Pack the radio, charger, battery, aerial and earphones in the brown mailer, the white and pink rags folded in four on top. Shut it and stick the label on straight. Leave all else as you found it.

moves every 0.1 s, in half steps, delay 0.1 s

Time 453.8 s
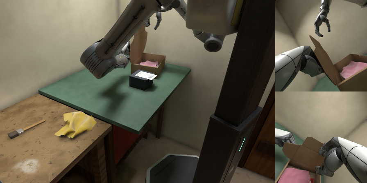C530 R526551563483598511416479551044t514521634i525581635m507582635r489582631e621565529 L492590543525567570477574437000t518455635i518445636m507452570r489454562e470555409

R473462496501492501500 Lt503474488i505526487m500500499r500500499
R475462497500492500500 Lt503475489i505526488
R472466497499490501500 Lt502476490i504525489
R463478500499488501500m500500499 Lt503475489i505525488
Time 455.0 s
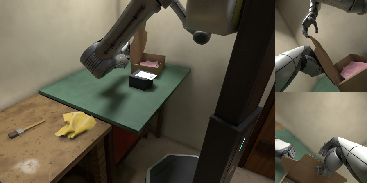C530 R508542563481598507408479534044t514521634i525581636m507582635r489582631e605556540 L492590543525567570477574437000t517456635i518444636m507453574r489456566e470555409

Lt503477491i504523490m500500498r500500498
Lt503474489i505526488
Lt503476490i505524489m500500497r500499497
R503498500 Lt502481492i504520492m500499497r500499498
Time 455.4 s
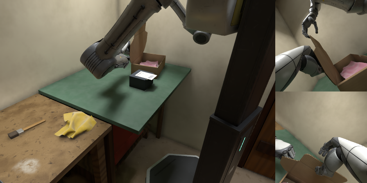C530 R508542563481598507408479534044t514521634i525581636m507582635r489582631e605556540 L492590543525567570477574437000t518455635i518445636m507453572r489455564e470555409

Lt502483493i503517493m500499498
R503498500 Lt502482493
Lt500499500i500499500m500501503r500501502
Li497498500m500501506r500501505
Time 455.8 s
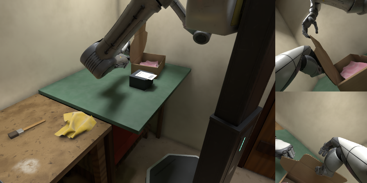C530 R509542564480598507408479534044t514521634i525581636m507582635r489582631e606556540 L492590543525567570477574437000t517457635i521446635m507452571r489455563e470555409

Li497499500m500501507r500502506
Lt503472487i504527487m500500502r500500502
Lt504469486i506531486m500500497r500499497
Lt503472487i505528487m500500497r500500497
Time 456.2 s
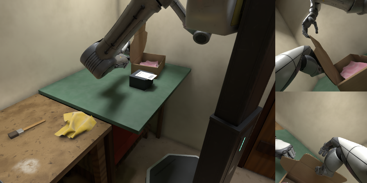C530 R509542563481598507408479534044t514521634i525581636m507582635r489582631e606556540 L492590543525567570477574437000t518454634i518444636m507453575r489455567e470555409

Lt503476489i505525488m500500497r500499497
Lt500499500i500501500m500499498
Lt501489496i502511496m500499500r500500501
Lt502479491i504521491m499500500r500500501
Lt502483494i503516494m500500499r500501500
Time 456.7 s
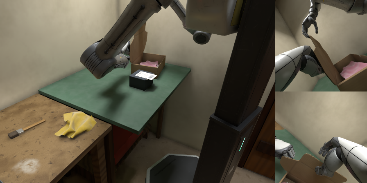C530 R509542563481598507408479534044t514521634i525581636m507582635r489582631e606556540 L492590543525567570477574437000t517456635i519446635m507452572r489455565e470555409

Lt500498500i499500500m500501502r500500501
Lt501493498i500505498m500501503r500501503
Lt500496499i498502499m500501505r500501504
Lt502482493i503517493m500500502r500500501
Lt503476490i505523490m500499498r500499498
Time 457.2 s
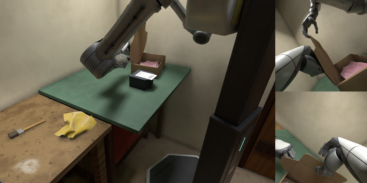C530 R509542563481598507408479534044t514521634i525581636m507582635r489582631e606556540 L492590543525567570477574437000t517456635i519444636m507453576r489456568e470555409

Lt503475489i504526488m500500497r500500497
Lt503474488i502527487m500500497r500500497
Lt502478491i504523490m500500497r500499497
Lt502480492i504521491
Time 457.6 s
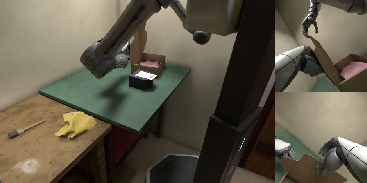C530 R509542563481598507408479534044t514521634i525581636m507582635r489582631e606556540 L492590543525567570477574437000t518455635i518445636m507453573r489455564e470555409

Lt502482493i503518493m500499498
Lt501487495i502513495
Lt501487495m500500501r500500501
Lt500499500i499500500m500501503r500501503
Lm500501505r500502505
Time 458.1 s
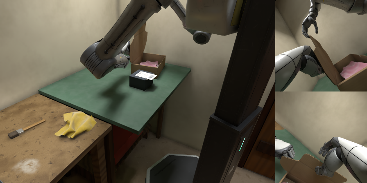C530 R509542563481598507408479534044t514521634i525581636m507582635r489582631e606556540 L492590543525567570477574437000t517457635i518447635m507452571r489454563e470555409

Lm500500506r500502505
Lt502481493i503517494m500500503r500501503
R501504499 Lt502482494i503516494m500500499r500499499
R500510500 Lt502483493i502517493m500500497
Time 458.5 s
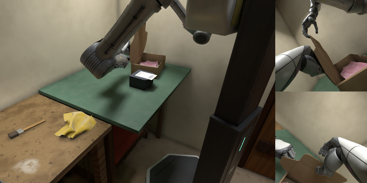C530 R509542563480598507408479534044t514521634i525581636m507582635r489582631e606557540 L492590543525567570477574437000t518455635i520444636m507453577r489457569e470555409

R497518500501500499500 Lt502482493i501519492m500500497r500500497
R494524500500500497500 Lt502483494i501517493m500499497r500499497
R493530501499500496500 Lt502478491i504521491
R493534501 Lt502480492i504520492m500499498r500499498
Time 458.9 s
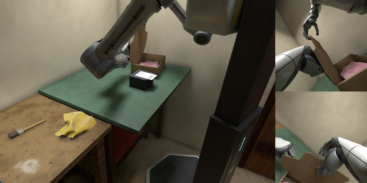C530 R508546564482598507408480534044t514521634i525581636m507582635r489582631e606557539 L492590543525567570477574437000t517455635i518445636m507453574r489456565e470555409

R493532501500500497500 Lt502483493i503517493m500500499
R494528500500500497500 Lt501489496i502510496
R497520500 Lt500498499i500499500m500501503r500501503
R497514500499500499500 Lm500501505r500501505
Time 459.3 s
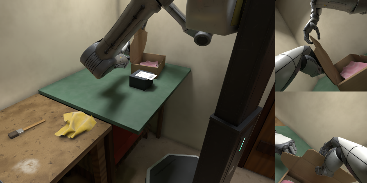C530 R506554565485599506408484534044t514521634i525581636m507582635r489582631e607559537 L492590543525567570477574437000t517457635i518446635m507452572r489455564e470555409

Lt504469486i506529486m500500503r500501502
R501500499 Lt504469486m500499497r500499498
Lt504471487m500500497r500500497
Lt501486495i502514495m500500497r500499497
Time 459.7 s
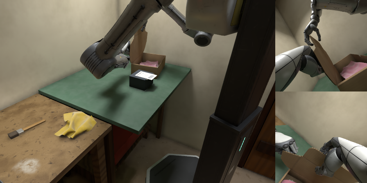C530 R505556565485599506407484535044t514521634i525581636m507582635r489582631e606559537 L492590543525567570477574437000t518455634i518445635m507452575r489456566e470555409

Ri500499500 Lt500496499i500503499m500501500r499500500
Rt501503501i500495500m500497501r500496500 Lt500498500i500501500m500500503r500500503
Rt501504501m500496501r500495500 Lt500498499i500499500m500500505r500501505
Rt501504500i500495500m500495500r500495500 Lt502486495i502511496
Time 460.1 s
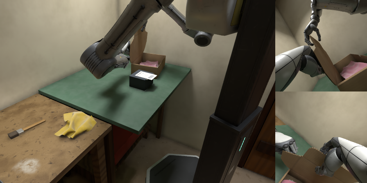C530 R505556565485599506407484535039t514523634i525577636m507579636r489579631e606559536 L492590543525567570477574437000t517457635i518444636m507453575r489456567e470555409

Rt501505500i500494500m500494500r500495500 Lt503477491i504521491m500500501r500501500
Rt501505500m500494500r500495500 Lt504470486i506530485m500500497r500500497
Ri500494500m500495500r500495500 Lt504471486
Rt501505500i500494500m500494500r500495500 Lt503473487i505528486m500500497r500500497
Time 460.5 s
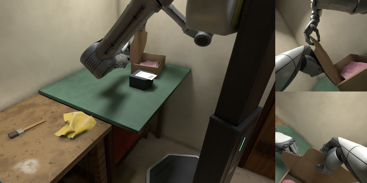C530 R505556565485599506407484535027t515528634i525571636m507572636r489573631e606559536 L492590543525567570477574437000t518454634i518444636m507453574r489456566e470555409

Rt501505500i500494500m500494500r500495500 Lt503472487i506529486m500500497r500499497
Rt501505500i500494500m500494500r500495500 Lt503472487i506529485m500500497
Rt501505500i500494500m500494500r500495500 Lt503473488i505528486m500500497r500499497
Rt501505500i500494500m500494500r500495500 Lt503477490i505524489m500499497r500499498
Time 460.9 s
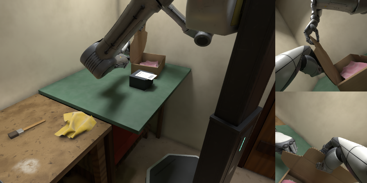C530 R505556565485599506407484535016t516533634i525564636m507566636r489567631e606559536 L492590543525567570477574437000t518454634i518445636m507453571r489455563e470555409

Rt501505500i500494500m500494500r500495500 Lt503476490i505524489
Rt501505500i500494500m500494500r500495500 Lt503476490
Rt501505500i500495500m500494500r500495500 Lt503477490
Rt501505500i500496499m500495499r500495500 Lt502478491i504522490m500500501
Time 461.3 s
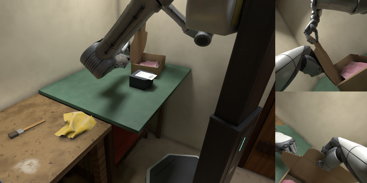C530 R505556565485599506407484535002t517540635i525557636m507558636r489561631e606559536 L492590543525567570477574437000t518454634i518444636m507452569r489454561e470555409

Rt500503500r500495500 Lt502479491r500500501
Rt501511496i499492497m500497498r500493500 Lt502478491
Rt503524489i497485494m499493496r500494500 Lt502477490i504524489
Rt505536481i495479490m499489494r500494497 Lt503476490
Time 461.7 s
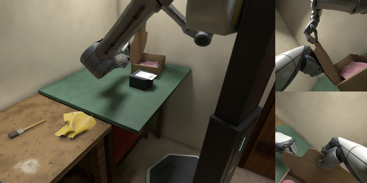C530 R505556565485599506407484534000t517541634i526555636m507556635r488556633e606559537 L492590543525567570477574437000t518455634i519445636m507452570r489454562e470555409

Rt505537481r500492496 Lt503477490
Rt505536481i494479490 Lt502478490i504523489
Rt504536482r501493497 Lt502478491i504523490
Rt504536482 Lt502477490i504524489
Rt504536481 Lt503474489i505526488r500500499
Rt504536481 Lt502478491i504523490
Rt504536481 Lt502478491i504522490
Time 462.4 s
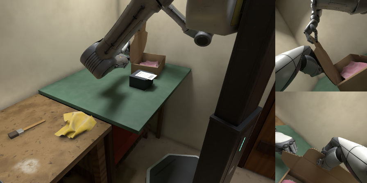C530 R505556565485599505407484534000t517542634i524555636m507556635r489556632e607559537 L492590543525567570477574437000t518455635i518445636m507452570r489454561e470555409

Rt504536481 Lt502483493i503517493r500500501
Rt504536481r500492496 Lt502483493m500501501
Rt504536481 Lt502478491i504522490
Rt504536481 Lt503476489i505525488
Rt504536481 Lt503475489i505526488m500499499
Rt504536481m499491495 Lt503474488i505526487r500500499
Rt504536481 Lt503474488
Rt504536482 Lt503476490i505524489
Rt504536482 Lt503473488i505527487m500500499
Rt504536482 Lt503473488
Rt504536482 Lt503476490i505525489
Rt504536482 Lt502478491i504523490
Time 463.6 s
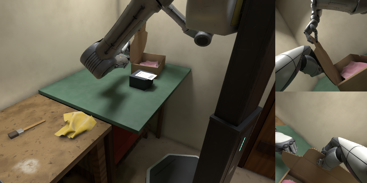C530 R505556565485599505407484534000t517542634i524554636m506556635r489556632e607559537 L492590543525567570477574437000t518454634i518445636m507452569r489454561e470555409

Rt504536482m499491496 Lt502481493i503519492m500500501
Rt504536482 Lt500499500i500499500m500501504r500501503
Rt504536482i495480490 L500498494t501493498i501506498m500501507r500502505
Rt504536481 L499498490500498500500t502481492i502519492m500501504r500501504
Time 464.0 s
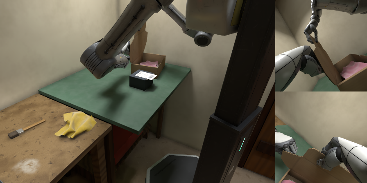C530 R505556565485599505407484534000t517542634i524554636m506555635r489556632e607559537 L492590543525567570477574437000t517456635i519443636m507452571r489455563e470555409

Rt504536481i495480490 L497496486500496500500t503476490i504525489m500500501r500500501
Rt504536481 L496496482500496500500t502478491i503523490m500500497r500499498
Rt504536481r500492496 L496498479500496500500t502478490i502524489m500500497r500499497
Rt504536481 L503498480500494500500t502480492i503521491
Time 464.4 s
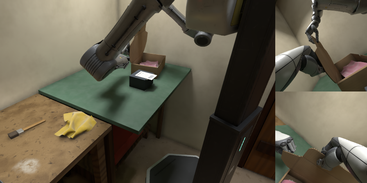C530 R505556565485599505407484534000t517542634i525554636m506555635r489556632e607559537 L491590540523567570479574436000t518454634i519444636m507453573r489455564e471556406

Rt503536481 L513498484500494500500t502481492
Rt503536481 L520500489500494500500t502480492i503522491
Rt503536481 L523500491501494501500t502480492m500499499
Rt503536481 L525500494501494501500t502480492i504521491
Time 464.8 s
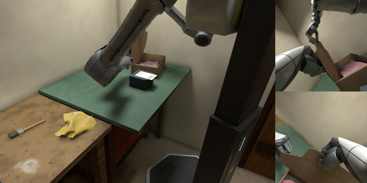C530 R505556565485599505407484534000t517542634i525554636m506555635r489556632e607559537 L493590537520567572482574435000t518455635i519445636m507452571r489455563e477560400

Rt503536482 L525500497500494500500t500499500i499500500m500500502r500501502
Rt503536482r500491495 L523502497500496500500m500501505r500501505
Rt503536482i495481491 L521500498500496500500t502482493i503517493m500501504r500501504
Rt503536482 L520500500500496500500t502483494i503517494m500500501r500500501
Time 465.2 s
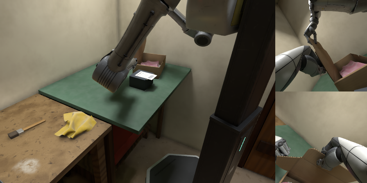C530 R505556565485599505407484534000t517541634i525554635m506555635r488557632e607559537 L498590536517567572485574435000t517456635i518444636m507453575r489456567e483564398

Rt503536482 L516500498t502482493i503517493r500499498
Rt503536482 L511500500t502481492i502520491m500500498
Rt503536482 Lt502481493i502519492m500500498r500499498
Rt503536482 Lt503477490i501523489m500500498r500500498
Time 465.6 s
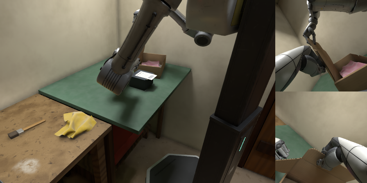C530 R505556565485599505407484534000t517541634i524554635m506556636r488557632e607559537 L499590536516567572486574435000t518455635i521445636m507453573r489455565e485566398

Rt503536482 Lt503475489i503524488m500499497r500500498
Rt503536482 Lt502477490i504522490r500500498
Rt503536482 Lt503476490i505523490
Rt502536482i496482491 Lt503475489i505524489r500499499
Rt502536482 Lt502478491i504522491
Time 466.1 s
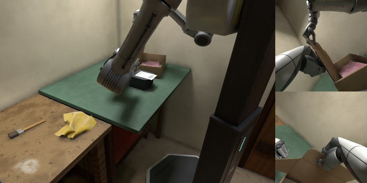C530 R505556565485599505407484534000t517541634i524554635m506556636r488557632e606559537 L499591536516567572486574435000t518455635i518445635m507452570r489454562e485566398

Rt502536482 Lt501491497i501508497m500501501r500500501
Rt502536481 Lt500497499i500502499m500501503r500501503
Rt502536481 Lt500499499i500499500m500501506r500502505
Rt502536481r501489494 Lt503474489i505525489m500500503r500501503
Rt502536481 Lt504469486i506529486m500499499r500500499
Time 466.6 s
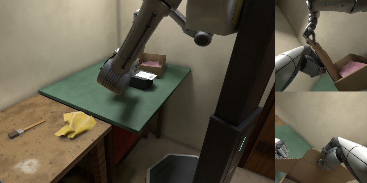C530 R505556565485599505407484534000t517541634i524554635m506556636r488557632e606559537 L499591536517567572486574435000t517456634i518445636m507453575r489456566e485566398

Rt502536482 Lt504470487m500500497
R500498500501504501500t502536482 Lt502483494i503516494m500500497r500499497
R500498500501508501500t502536482 L504498499t502483494m500500498
R499500499500510500500t502536482 L506498500t501487495i501512495m500500499
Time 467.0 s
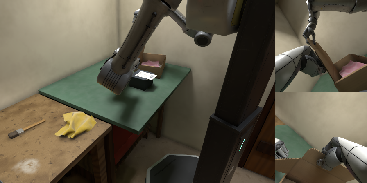C530 R505556565485599506408484536000t517541634i524553635m506556636r489558632e606559536 L499590537516567572486574435000t517455635i521445636m507452571r489455563e485566398

R499500499500510500500t502536482i496483492 L506500500501502501500t500499500i497500500m500500503r500501503
R497500500501510501500t501536482m500491495 L506500500t500498500i498500500m500501506r500502505
R496500499501510501500t501536482i496484492 L504498501500502500500t503474489i505525489m500500503r500501502
R497500497500510500500t501536482 Lt502480492i503519492m500500499r500499499
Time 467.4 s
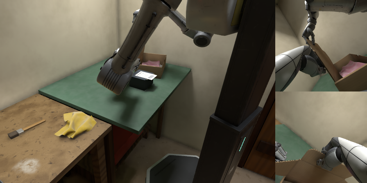C530 R504556565485599507410484540000t517541634i525553635m506556636r489559632e605559535 L500591537517567573485575435000t517457635i518444636m507453575r489456567e485566398

R497500497500510500500t501536482r500487493 L504500501500502500500t501488496i502511496r500499498
R497500497500512500500t501536482i495485493 L506500500t500499500i499500500m500500501r500500501
R497500497500512500500t501536482 L507500499499502501500t502479492i501520491m500500501r500500501
R497500497501512501500t501536482i495486494 Lt502480493i502518493m500500499r500500499
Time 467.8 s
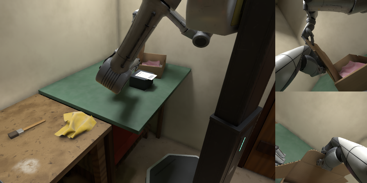C530 R504556565487599508413485547000t517541634i528551635m506557636r488561633e602560534 L500591537518567572484574435000t517456635i518445636m507453575r489455566e484565399

R497502497501512501500t501536482 L506498500500502500500t502483493i503515494
R497502497500510500500t502537482i493488494 L507498501t502485494i502514494
R497502497500510500500t502537482 L507500501500504500500t501488495i500512495
R497502497501510501500t502537482r501485492 L506500500t503476490i503523490
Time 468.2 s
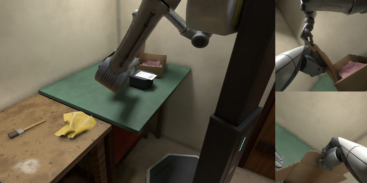C530 R503556565487599508415485551000t517540634i521552635m506557636r488562633e601560533 L501590537518567572483574435000t517456635i519445635m507453573r489455564e483565400

R497502497501508501500t502537482i502485493 Lt504470486i506528486m500499498r500499498
Rt501537482i502484493 Lt504470486m500499497
Rt501537482r499487493 L506498500t500496499i500501500m500500499r500500499
R500502497499504501500t501537482i497487494 Lt501490497i501507498m500501503r500501503
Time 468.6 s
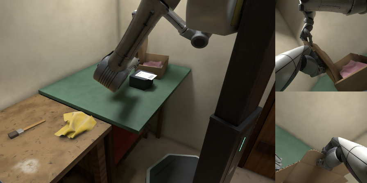C530 R503556565487599509417484554000t517540634i525552635m506557636r490561632e600560532 L501591537519567572482574435000t517456635i518446635m507452570r489454563e482564400

Rt501537482i496488495 Lt502487496i502510497
Rt501537482i497488494 Lt502486495i502511496
Rt501537482i500485493 Lt502485495i502512496
Rt501537482i497487494 Lt501498499i500499500m500500502r500500502
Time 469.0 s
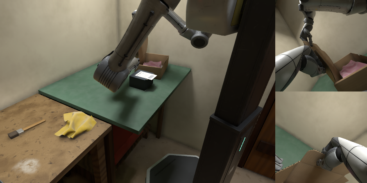C530 R502556565487599508417484554000t517540634i524552635m506557636r488562632e600560532 L501591537519567572482574435000t517457635i518446635m507453574r489455566e482564400

Rt501537482 Lm500500504r500501503
Rt500536482 Lt503475490i504522490m500500502r500501502
Rt500536482i501485493 Lt504468486i506529486m500499497r500499497
R500504497t500537482 Lt504469486m500500497r500500497
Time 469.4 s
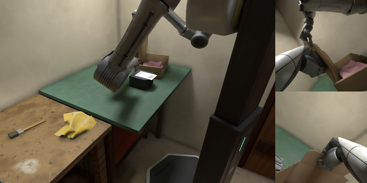C530 R502556565487599509417484554000t517540634i519553635m506557636r488561632e600561532 L501591537519567572482574435000t517456635i518446635m507453576r489456567e482564400

R500506497501506501500t500537482i502484493 Lt503473488i505525488m500500497r500500497
R501506496t500537482 Lt501494498i501504499m500500498r500499498
Rt499537482r501486493 Lt501493498i501505498m500500501r500500501
Rt499536482i500487494 Lt501485495i502512495
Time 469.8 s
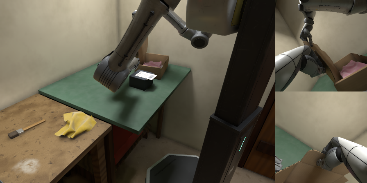C530 R503556565487599509418484555000t517540634i522553635m506557636r488562632e600561531 L501591537519567572482574435000t517457635i518446635m507453572r489455564e482564400

Rt499536482 Lt504471488i505525488m500500501r500500501
Rt499536482i499489495 Lt504469486i506528486m500500497r500499498
Rt499536482i497491496r501486492 L504498499t503471487i505527487r500499497
Rt499536482 L507496496500498500500t503477490i504521490m500500497r500499497
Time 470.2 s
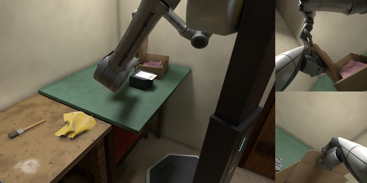C530 R503556565487599509418484555000t517541634i526552635m506557636r488562632e600561531 L501591537519567572482574435000t517456635i518446635m507453572r489455564e482564400

Rt499536482 L511494491501494499500t502484494i503514494m500499498
Rt499535482i497489495r500486493 L514492489501494499500t501486495i502512495m500499500r500500501
R501506496500502500500t498535482m499489494 L518492490500492500500t503474488i504524488r500500501
Rt498535483 L520492491500490500500t503471486i503527486m500500499r500500499
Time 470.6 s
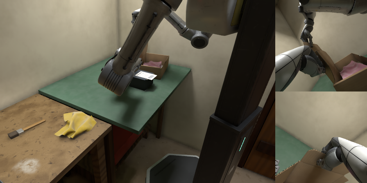C530 R502556565487599509418484555000t517541634i524553635m506558636r490563631e600561531 L503590536516567573486574435000t517456635i518445635m507452571r489454563e488567397

Rt498535483i498488495 L521492496501492499500t503470486i505528486
Rt498535483m500488494 L521494498500494500500t503470486m500500498r500499498
Rt498534483 L521496504500494500500t503471487
Rt498535483i498489495 L520496508500494500500t503474489i505525488
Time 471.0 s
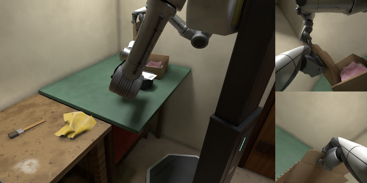C530 R503556565487599509418484555000t517541634i525553635m506558636r490563631e600561531 L507589535512567573489574434000t518455635i518446635m507452569r489454561e497571396

Rt498534483r499486492 L521496510500494500500t503475489i504523489
Rt498534483 L521498510500494500500t503476490i504522490
Rt498534483i497491496 L518498510501492499500t503476490m500500501
Rt498534483r500487493 L517498511500492500500t503475490r500501501
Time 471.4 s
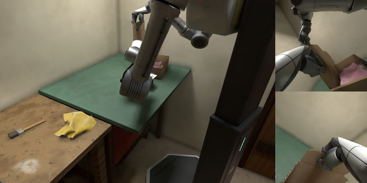C530 R503556565487599509418484555000t517542634i526553635m507558636r489563631e600561531 L510588537509567574492574433000t517456635i518446635m507452569r489453561e503573397

Rt498534483 L517498514500492500500t502481493i503517493
Rt498534483i497490496 L514498514500492500500t502484494i503514494m500500501r500501502
Rt498534483i497489495 L513498513500494500500t501486495i502512495m500501502
Rt498533483 L513498513500494500500t502482494i502515494r500501502
